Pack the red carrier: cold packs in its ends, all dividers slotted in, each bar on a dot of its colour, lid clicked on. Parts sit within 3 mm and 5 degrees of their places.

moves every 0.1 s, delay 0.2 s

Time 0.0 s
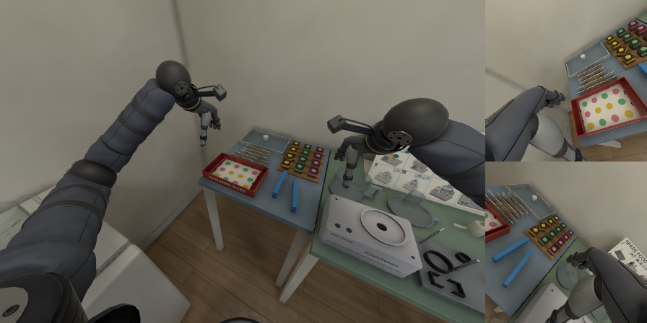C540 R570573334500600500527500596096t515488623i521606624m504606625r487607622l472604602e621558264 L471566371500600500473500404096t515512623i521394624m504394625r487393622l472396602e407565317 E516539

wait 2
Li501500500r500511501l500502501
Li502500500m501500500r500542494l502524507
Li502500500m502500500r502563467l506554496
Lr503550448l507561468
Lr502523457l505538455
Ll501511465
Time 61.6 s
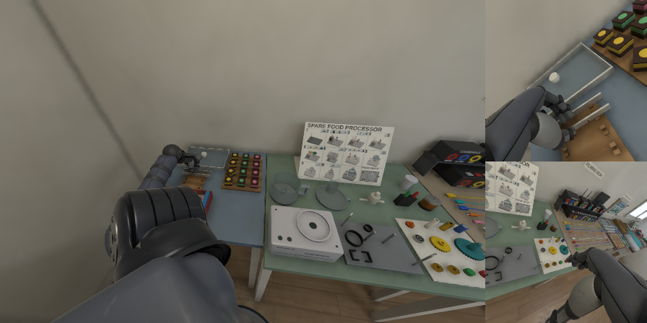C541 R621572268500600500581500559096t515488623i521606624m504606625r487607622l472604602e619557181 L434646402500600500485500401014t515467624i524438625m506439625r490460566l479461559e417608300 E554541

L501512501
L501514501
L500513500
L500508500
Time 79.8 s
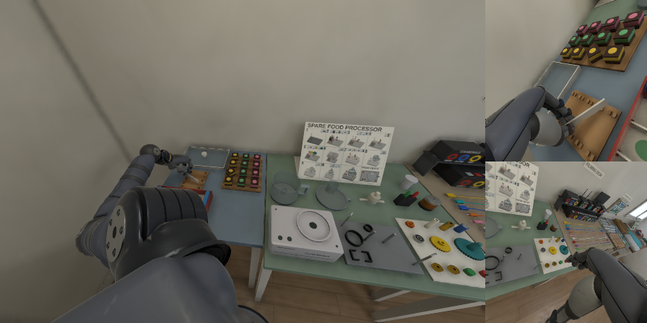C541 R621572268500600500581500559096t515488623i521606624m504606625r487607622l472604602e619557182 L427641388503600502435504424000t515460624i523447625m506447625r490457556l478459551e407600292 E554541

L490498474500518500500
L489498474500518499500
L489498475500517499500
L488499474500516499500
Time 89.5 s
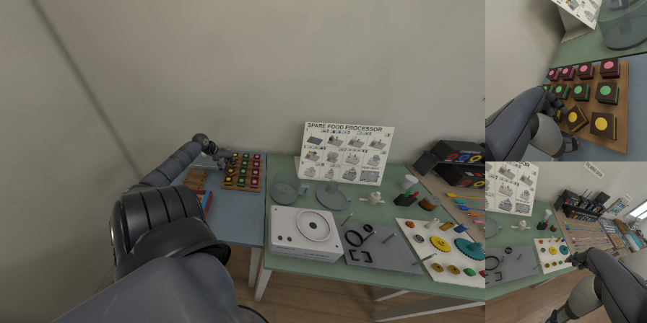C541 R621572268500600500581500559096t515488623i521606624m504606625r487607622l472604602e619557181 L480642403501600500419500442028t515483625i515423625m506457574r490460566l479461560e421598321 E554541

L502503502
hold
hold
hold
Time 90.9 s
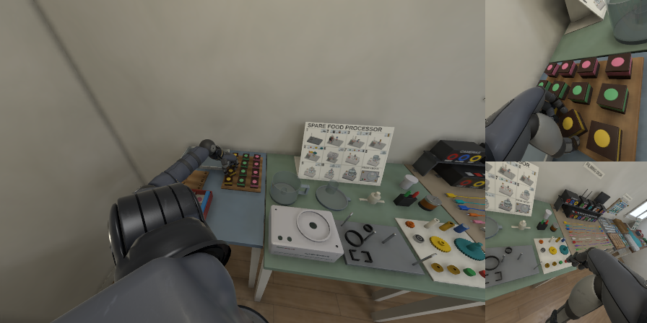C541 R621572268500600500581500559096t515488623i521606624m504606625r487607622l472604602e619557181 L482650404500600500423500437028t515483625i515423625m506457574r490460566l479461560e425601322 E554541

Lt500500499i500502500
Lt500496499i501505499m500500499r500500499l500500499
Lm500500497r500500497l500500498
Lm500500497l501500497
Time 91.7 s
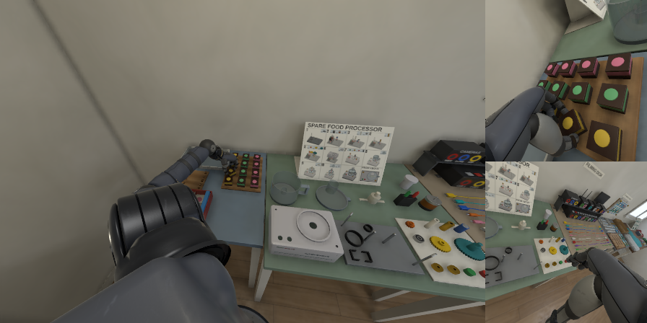C541 R621572268500600500581500559096t515488623i521606624m504606625r487607622l472604602e619557181 L482650404500600500423500437021t515478624i516428625m506457570r490460562l479461556e425601321 E554541

L500499499
L500494499
L499487499500499500500
L497478498500495500500
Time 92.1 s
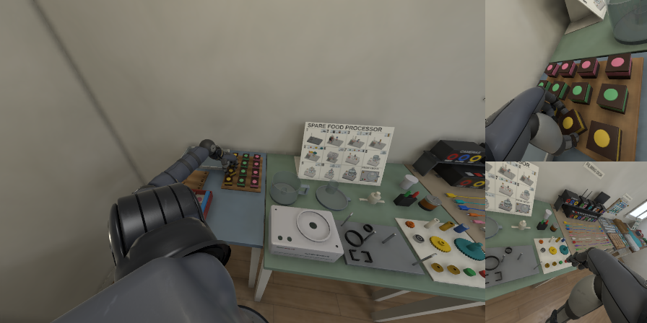C541 R621572268500600500581500559096t515488623i521606624m504606625r487607622l472604602e619557181 L482649404500600500423500437021t516478625i516428625m506457569r490459561l479460555e424601321 E554541

L493472493500490500500
L485473483500487500500
L476478474500485500500
L470486469500486500500t500496499i500504500r500500499
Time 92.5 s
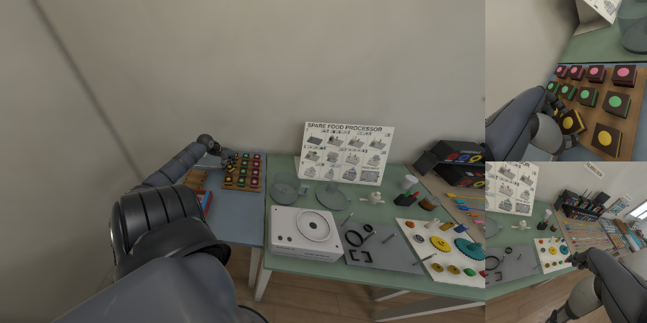C542 R621572268500600500581500559096t515488623i521606624m504606625r487607622l472604602e619557181 L479638400500600500432500427020t516477625i516428625m506457569r490459561l479460555e419599317 E554541

L467495466500488500500
L466500465499488500500
L467501465499488500500
L467502465499488500500
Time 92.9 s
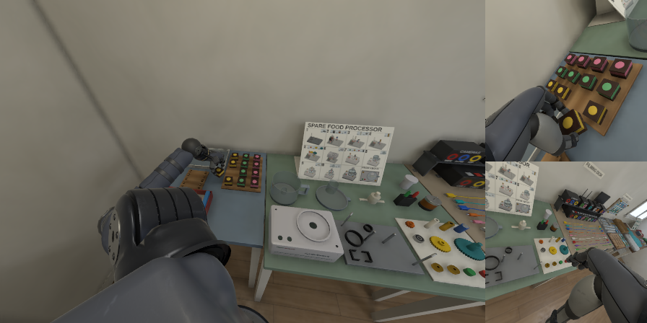C541 R621572268500600500581500559096t515488623i521606624m504606625r487607622l472604602e619557181 L465634386500600500448501415020t516477624i515428626m506457569r490459561l479460555e412603299 E554541

L467502465500488500500
L467501465500488501500
L467501466499488501500
L467502466499489500500
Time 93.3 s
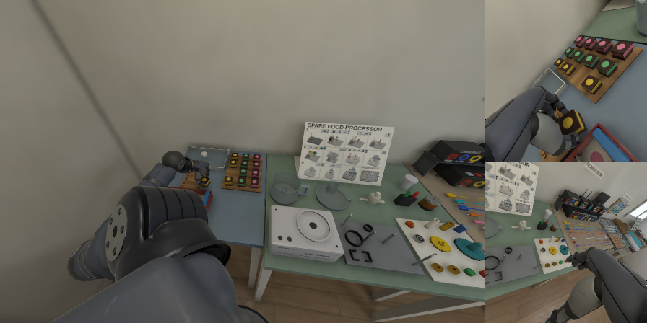C541 R621572268500600500581500559096t515488623i521606624m504606625r487607622l472604602e619557182 L450635370500600501465501406019t516477624i515428626m506457569r490459561l479460555e409605277 E554541

L468502467500491500500
L472503471500492500500
L477505476499492500500
L485506483499493500500
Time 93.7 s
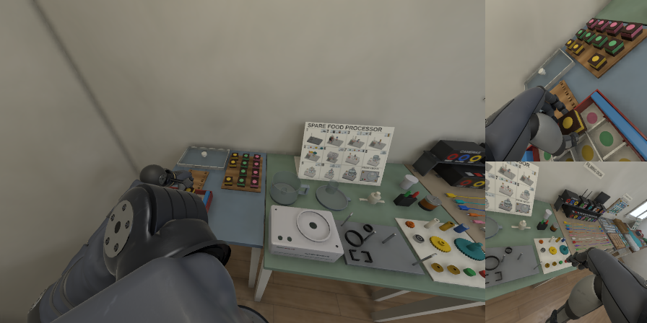C541 R621572268500600500581500559096t515488623i521606624m504606625r487607622l472604602e619557182 L436636356500600501479501402019t516477624i515429626m506457569r490459561l479460555e410603257 E554541

L491506491500495500500
L496504496500497500500
Li500505499
hold
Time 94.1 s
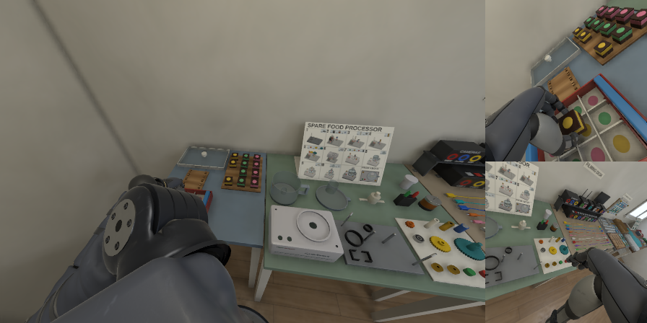C541 R621572268500600500581500559096t515488623i521606624m504606625r487607622l472604602e619557181 L431638351500600500488500401019t516477624i515429626m506457569r490459561l479460555e412603250 E554541

hold
hold
L501507501500501500500
L502515501
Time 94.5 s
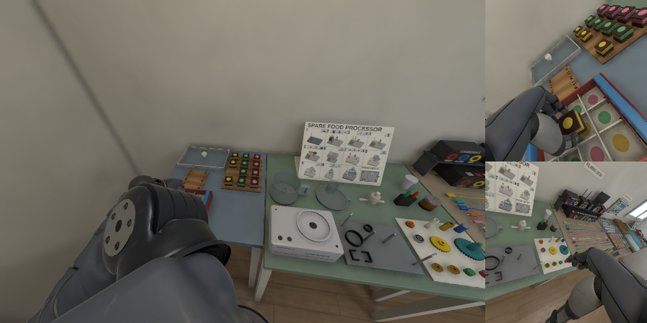C541 R621572268500600500581500559096t515488623i521606624m504606625r487607622l472604602e619557181 L431638351500600500488500401019t516477624i515429625m506457569r490459561l479460555e412603250 E554541

L501517500500501500500
L501517500
L500514500
L500510499i501503500
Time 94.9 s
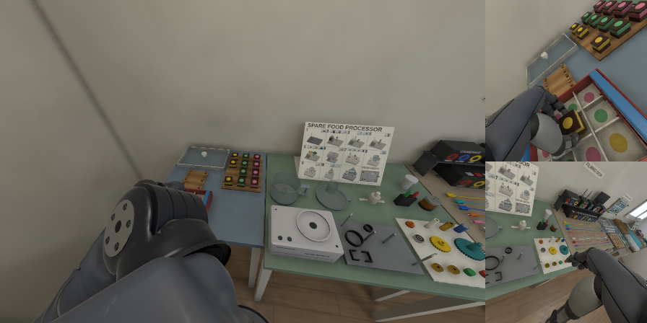C541 R621572268500600500581500559096t515488623i521606624m504606625r487607622l472604602e619557181 L432645351500600500486500401019t516477624i515429625m506457569r490459561l479460555e414605249 E554541

L500505500t500499500i500501500
Lt500501500i500499500
Lt500503500i500498500
Lt500504500i500497500
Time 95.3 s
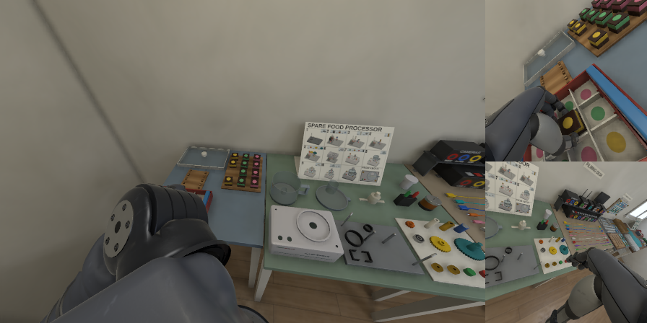C541 R621572268500600500581500559096t515488623i521606624m504606625r487607622l472604602e619557181 L432648351500600500486500401020t516477624i515429626m506457569r490459561l479460555e415606249 E554541

Li500497500
Lm500500501r500500501l500500501
Lt500501500m500500503r500500502l500501502
Li500499500m500500504l500501503
Lm500500504r500500502
